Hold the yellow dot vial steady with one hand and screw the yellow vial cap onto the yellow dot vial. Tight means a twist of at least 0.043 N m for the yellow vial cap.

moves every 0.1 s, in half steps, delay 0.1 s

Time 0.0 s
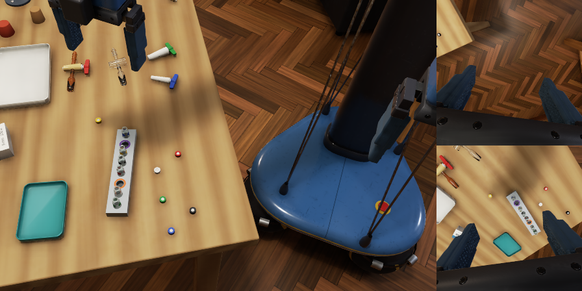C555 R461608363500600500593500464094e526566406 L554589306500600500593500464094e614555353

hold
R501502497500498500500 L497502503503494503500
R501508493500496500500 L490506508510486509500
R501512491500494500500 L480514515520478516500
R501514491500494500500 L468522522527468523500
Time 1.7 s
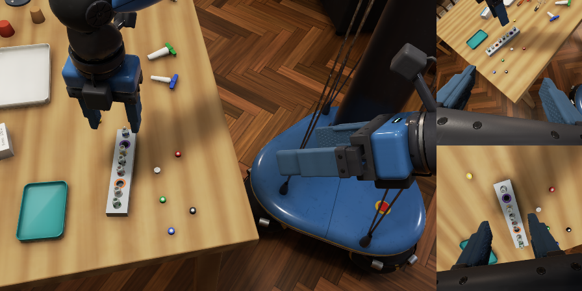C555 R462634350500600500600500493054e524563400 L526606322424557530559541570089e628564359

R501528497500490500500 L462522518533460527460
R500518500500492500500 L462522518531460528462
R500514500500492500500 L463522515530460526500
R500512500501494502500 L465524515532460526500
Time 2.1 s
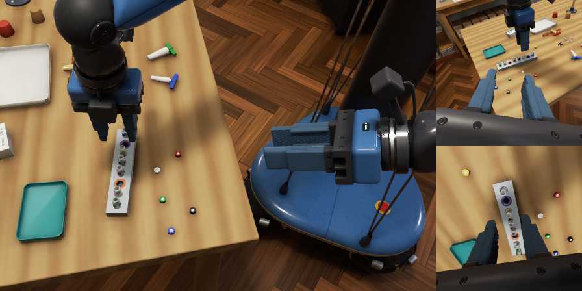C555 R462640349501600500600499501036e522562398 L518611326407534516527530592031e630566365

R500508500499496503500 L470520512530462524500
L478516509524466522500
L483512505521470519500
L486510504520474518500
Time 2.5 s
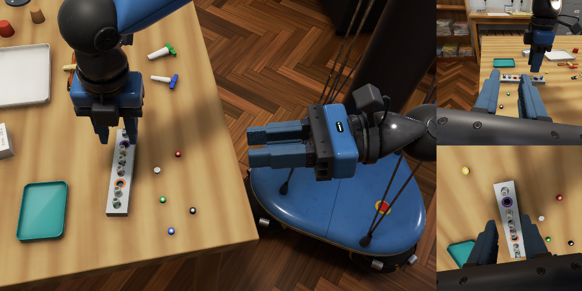C555 R462642349500600500600500503036e522562398 L512615328401516496497511599029e629567369

L492506501517480515500
L496504500509488507500
L498500501503494503500
hold
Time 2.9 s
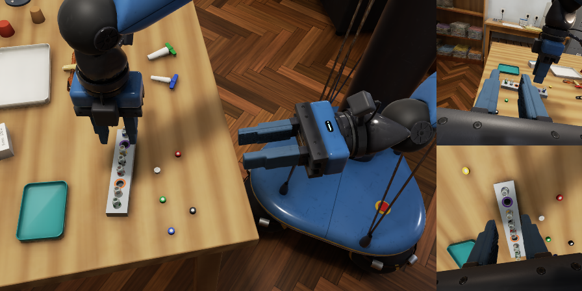C555 R462642349500600500600500503036e522562398 L510617329402509484484500599029e625566370

L502498499
R501502502500500500490
R501524502
R500546500501500497500
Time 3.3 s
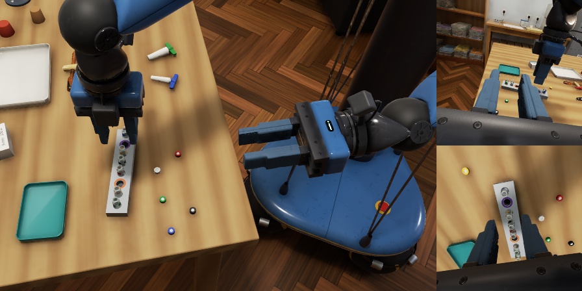C555 R462642349499600500600501503036e522562398 L510617328402509484484500599029e625566370

R500546500
R500534500
R501520502
R500508500
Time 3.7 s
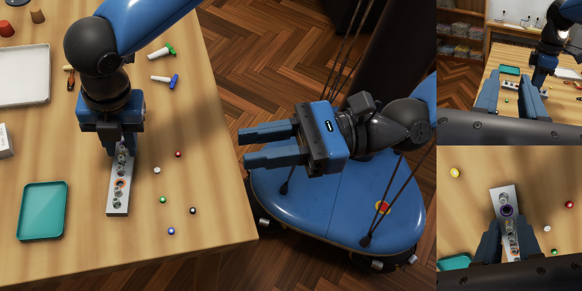C555 R462652349501600501600499503026e518559395 L510617328402509484484500599029e625566370

hold
hold
R503498501500500500480
hold
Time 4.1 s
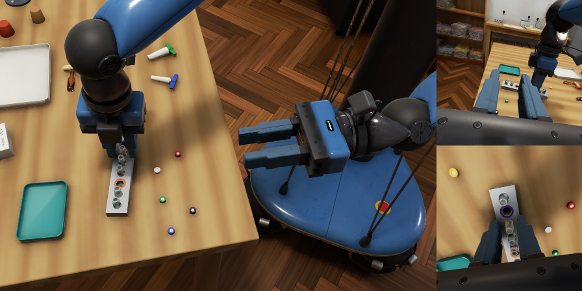C555 R462652349501600500600499503026e518559395 L510617328402509484484500599029e625566370

R500500500
hold
hold
hold
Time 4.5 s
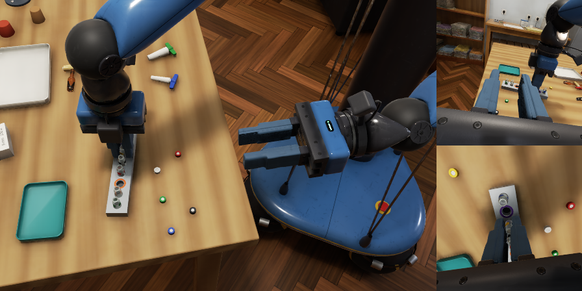C555 R462652349501600500600499503011e518559395 L510617328402509484484500599029e625566370

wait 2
R500496500
R500490500
R500484500
R501478502
R503464501
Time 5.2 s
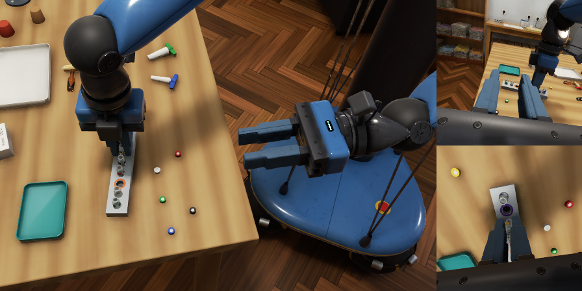C555 R462650349501600500600499503011e519560396 L510617328402509484484500599029e625566370

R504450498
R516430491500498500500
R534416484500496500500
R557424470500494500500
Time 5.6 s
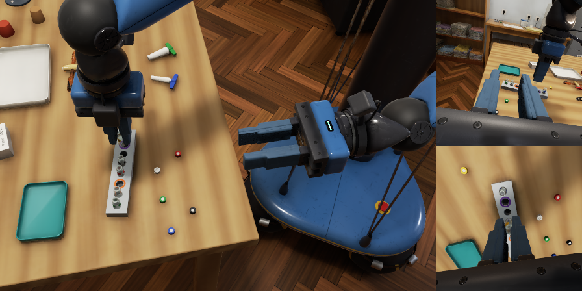C555 R464639349500600500600500504011e524563399 L510617328402509484484500599029e625566370

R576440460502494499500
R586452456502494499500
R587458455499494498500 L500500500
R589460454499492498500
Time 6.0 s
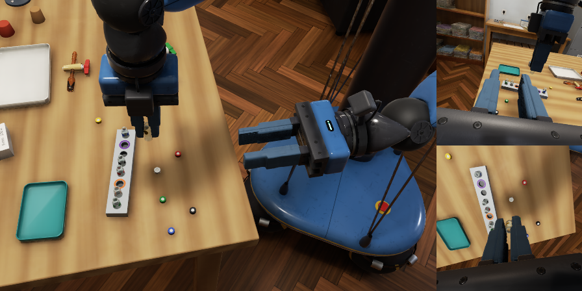C555 R479625341499600500600501508011e532566400 L510617328402509484484500599029e625566370

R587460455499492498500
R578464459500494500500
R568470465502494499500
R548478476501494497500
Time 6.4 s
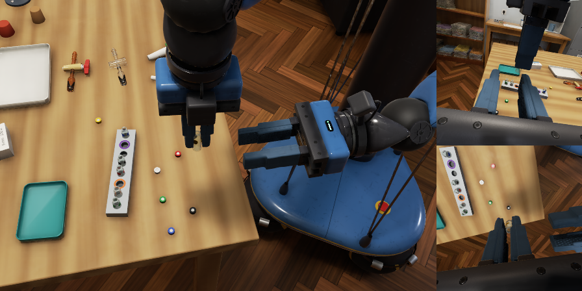C555 R497616331499600500599501513011e539567399 L510617329402509484484500599029e625566370

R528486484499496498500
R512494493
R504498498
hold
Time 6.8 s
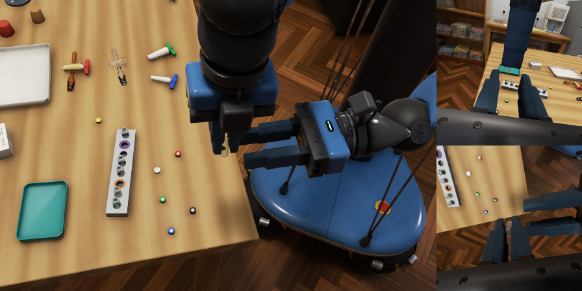C555 R504613327500600500599500516011e541567397 L510617328402509484484500599029e625566370

hold
R501498497510500502500 L497500499
R501498497521500504500 L491502495
R500498496526500504500 L484502494
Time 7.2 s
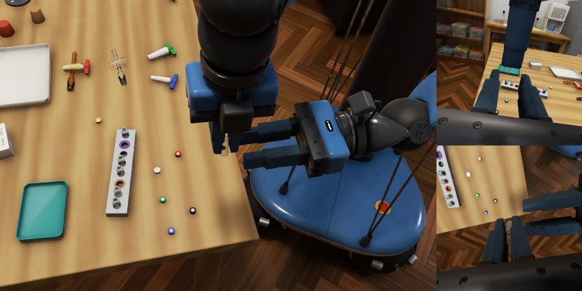C555 R504613327500600503599500516011e540567396 L510617328402509484484500599029e625565370

R500500496524500505500 L482504492
R499498498514500503500 L480502493
L479502496
R501498502 L482502499
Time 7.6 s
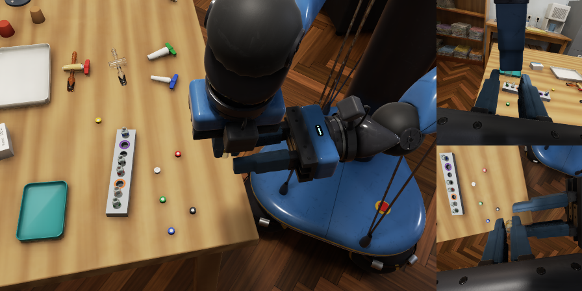C555 R504613326497598519599500516011e539563388 L506617327402508484484500599029e618562366

R501498502500500500500 L487500499500502500500
L491500499
L495500498
hold
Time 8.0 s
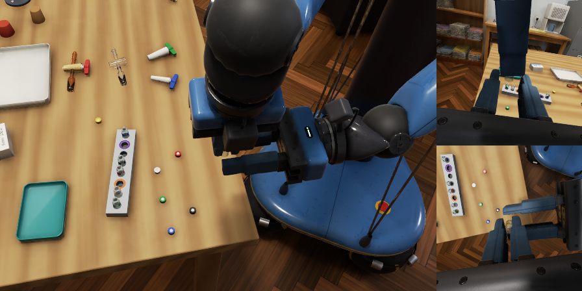C555 R504612327497598519599500516011e539563388 L503618326402508485485500599029e611557363

hold
hold
hold
hold
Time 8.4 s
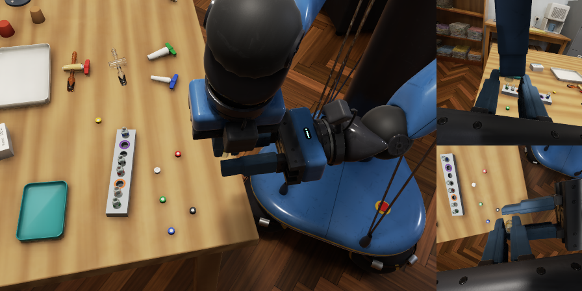C555 R504612327497598519599500516011e539563388 L503618326402508485485500599029e611557362

L500500500500500500471
hold
hold
hold
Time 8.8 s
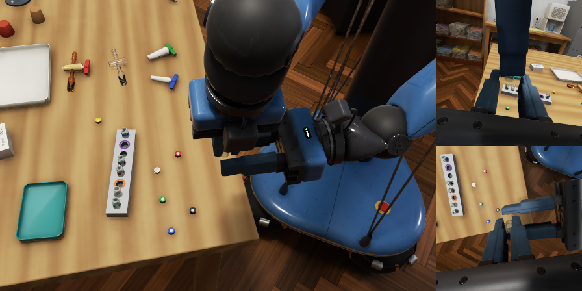C555 R504612327497598519599500516011e539563388 L503618326402508485485500599029e610556362

L500500500499498498500
hold
L501498502500500500500
L500498500
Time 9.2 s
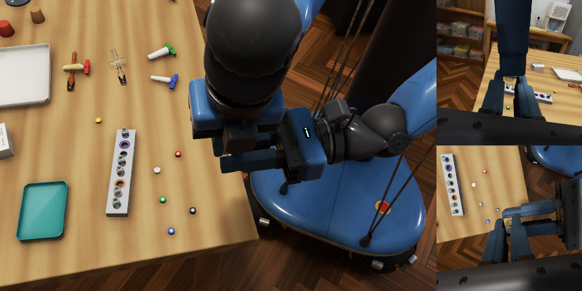C555 R504612327497598519599500516011e539563388 L503618326402509484484500599012e611557363

hold
hold
hold
R502500499500500500513
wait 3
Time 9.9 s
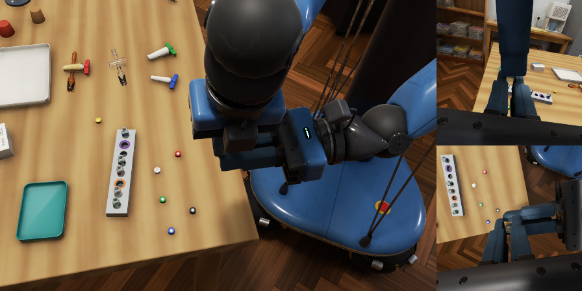C555 R504612327497598520599500516011e539563388 L503618326402509484484500599011e611557363

R500500500
hold
R500492500
R500478500
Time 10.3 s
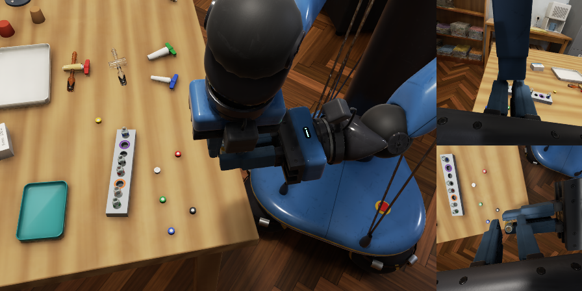C555 R504612327497598520599500516024e539563388 L502618326402509484484500599011e611557363

R486472512500496500500
R459480532497492499500
R436500548496490500500
R422522556496486500500
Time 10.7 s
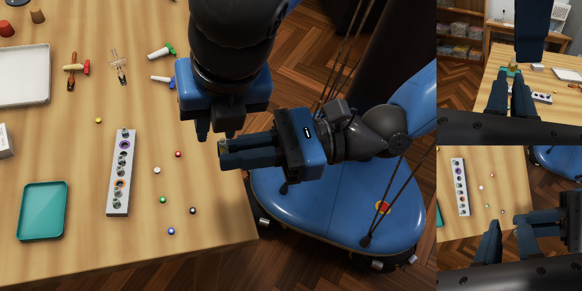C555 R499608331496598518598500520024e538564389 L502618326402509484484500599011e611557363

R421536559495480498500
R421540559493480499500
R421540559493480499500
R422540558493480499500
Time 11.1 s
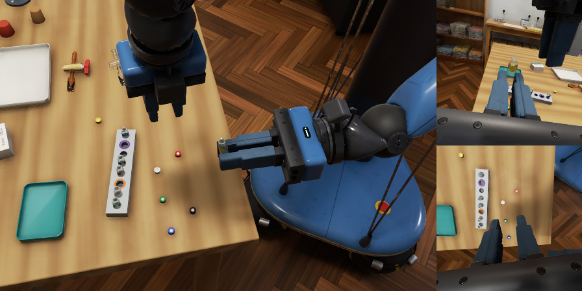C555 R481616344496599513594500533024e534566397 L502618326402509484484500599011e611557363

R422540558493480499500
R421540559493480499500
R421540559493480499500
R422542558494480496500
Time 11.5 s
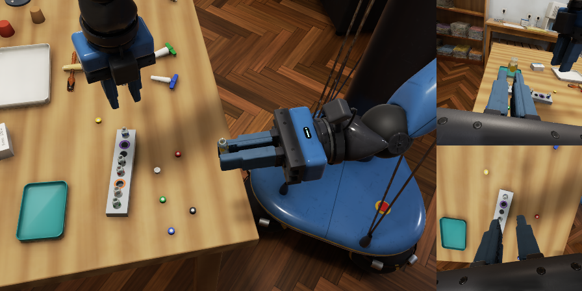C555 R464625357497600507588500547024e529566403 L503618326402509484484500599011e611557363

R428552551494480496500
R440570544495482498500
R459580532495484498500
R478580516496486500500
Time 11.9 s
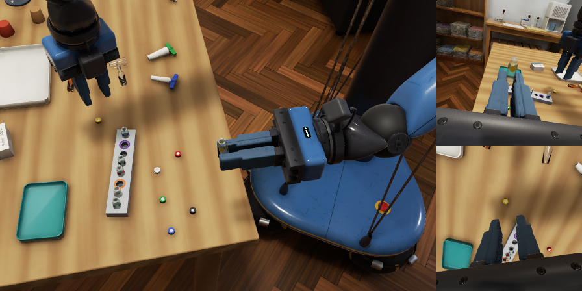C555 R449638368500600502580499559024e519563405 L502618326402509484484500599011e611557363

R491566504498492501500
R498544501500496500500
R500522500
R502508499
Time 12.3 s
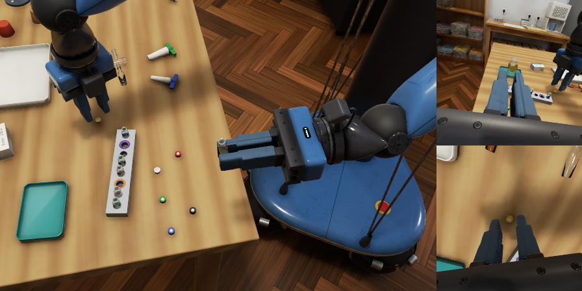C555 R447651369500600501577499564024e511558402 L502618326402509484484500599011e611557363

hold
hold
hold
R500512500498500501500
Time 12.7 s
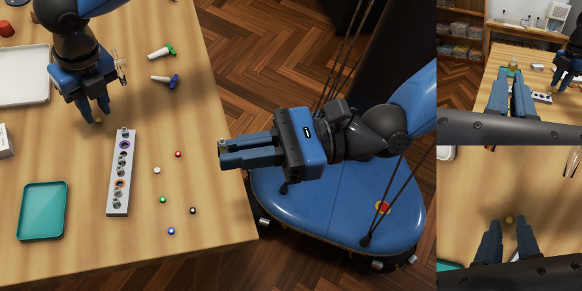C555 R447652369500600501577500564024e511558402 L503618326402509484484500599011e611557363

R500522500
R500520500
R500514500500502500500
R500508500
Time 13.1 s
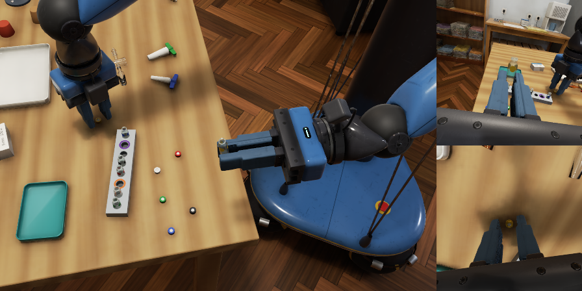C555 R447656369500600500577500564024e509556401 L502618326402509484484500599011e611557363

R500504500
hold
hold
R501500502500500500476
hold
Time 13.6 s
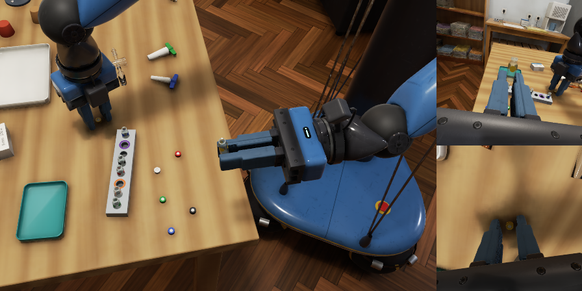C555 R447656369500600500577500563024e507555400 L502618326402509484484500599011e611557363

hold
R500498500
hold
hold
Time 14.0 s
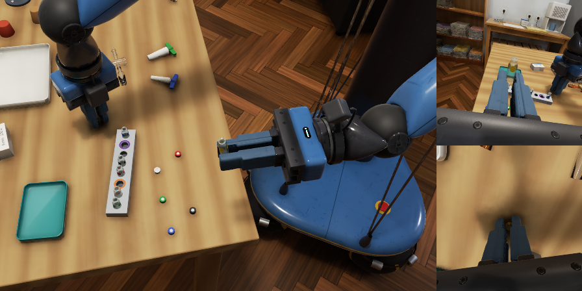C555 R447656369500600500577500563010e507555400 L502618326402509484484500599011e611557363

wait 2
R500484500
R502464499500498500500
R505436496500488500500
R511412491500476500500
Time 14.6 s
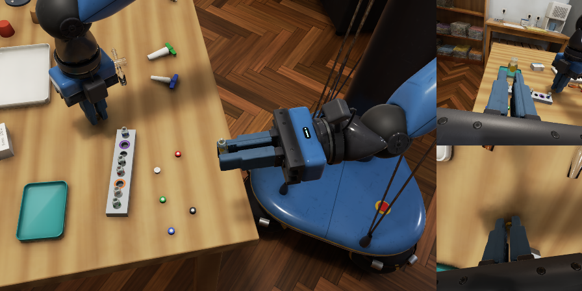C555 R447653369500600500577500564010e511558402 L502618326402509484484500599011e611557363

R527404482500462500500
R543410469499450498500
R558424457501444497500
R569438447502444499500
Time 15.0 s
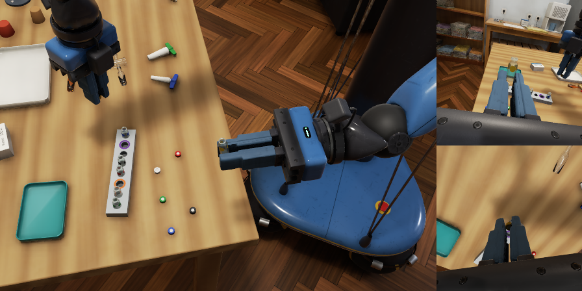C555 R453633365499600499557501582010e522564405 L503618326402509484484500599011e611557363

R576446443500444500500
R578450444499444498500
R580452443501442497500
R579452441499442498500
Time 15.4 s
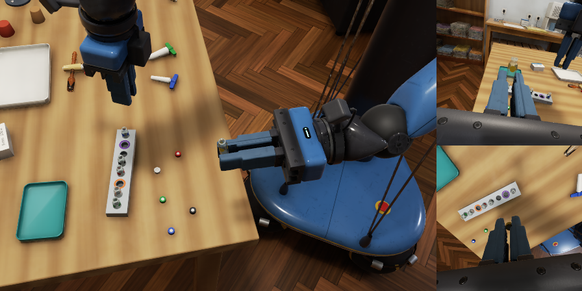C555 R469621353499600500519500598010e530567404 L502618326402509484484500599011e611557363

R579452439499444498500
R579452441500444500500
R579452441500442500500
R578454442501442497500
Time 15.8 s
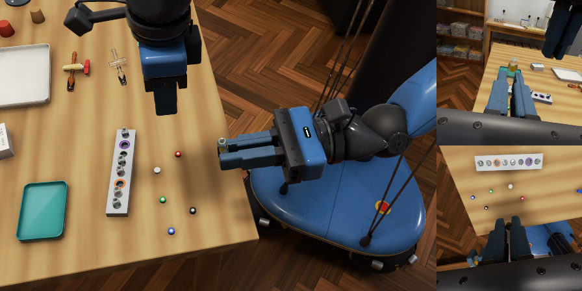C555 R486610340499600500476500597010e536567401 L502618326402509484484500599011e611557363

R573464446501444497500
R563476452499446498500
R543494467499454498500
R524508484500468500500
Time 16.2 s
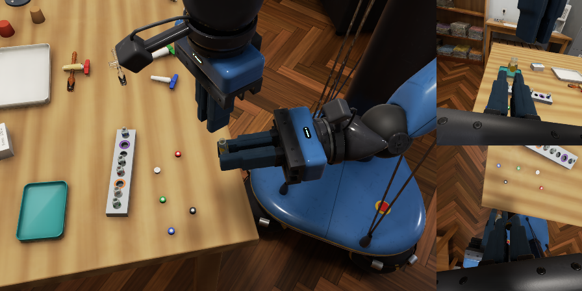C555 R501602329500600500437500578010e539566396 L503618326402509484484500599011e611557363

R510510494500482500500
R502504499
hold
hold
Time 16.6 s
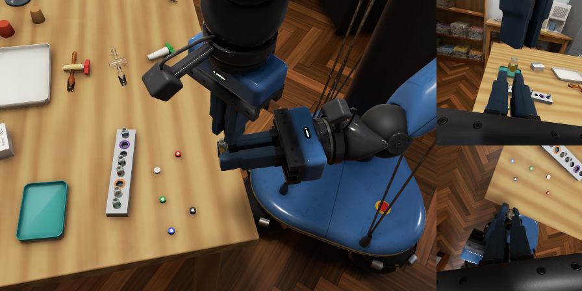C555 R505604326500600500426500567010e540566395 L502618326402509484484500599011e611557363

R496504500499500492500
R494506500500500485500
R491508499503500481500
R491508499503500481500
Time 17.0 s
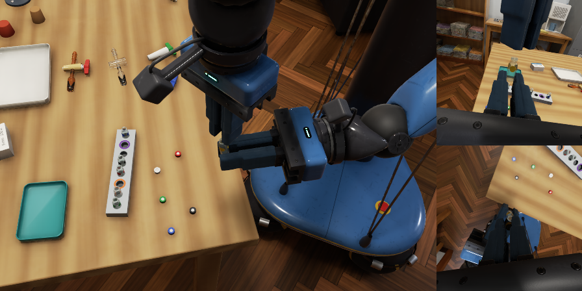C555 R504605326506600500426504567010e538565394 L503618326402509484484500599011e611557363

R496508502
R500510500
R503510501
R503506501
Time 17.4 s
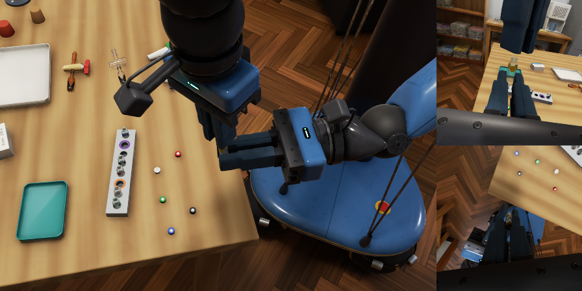C555 R503607326514599502426509567010e535564392 L502618326402509484484500599011e611557363

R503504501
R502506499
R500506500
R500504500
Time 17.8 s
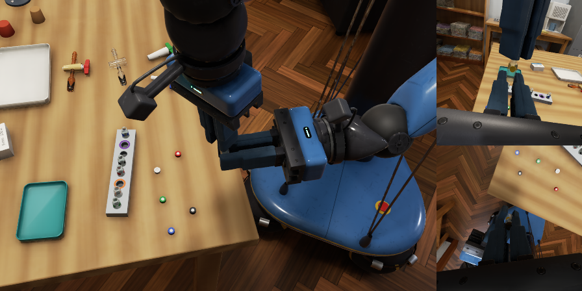C555 R503608326514599502426509567010e536564393 L503618326402509484484500599011e611557363

hold
hold
hold
R500500500502500499510
R500500500502500499507
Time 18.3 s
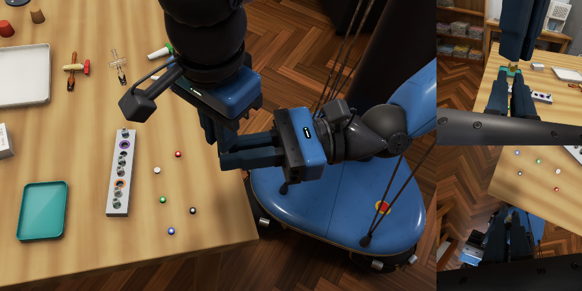C555 R503609326514599502426509567010e536564393 L503618326402509484484500599011e611557363

hold
hold
hold
hold
